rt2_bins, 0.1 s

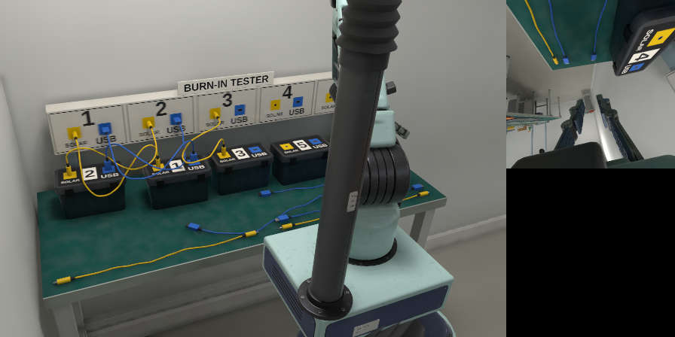R 430 -410 196, 15 -82 -55, 98 19 -1, 30. Camera -530 473 795, 78 -35 -52, -39 -92 4

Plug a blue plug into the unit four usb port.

0 130 126 117 117 126 128 194
